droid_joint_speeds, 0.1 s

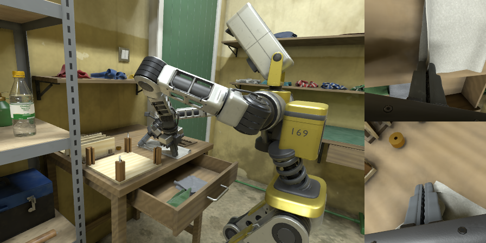R joints 76 5 -87 50 -97 39 -6, 643 75 822, 44 53 -73, 77 -64 0, 2. L joints 113 28 -133 106 -65 38 52, 419 67 822, 1 -33 -94, -10 -94 33, 2. Torso joints 332. Base. Camera -130 791 1182, 57 -79 -22, -80 -59 6

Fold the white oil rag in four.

[-0.01, -0.01, 0.05, -0.08, 0.05, -0.04, -0.12, 1.00, 0.00, 0.00, 0.00, 0.00, 0.00, 0.00, 0.00, 1.00, 0.000, 0.000, 0.000, 0.00]
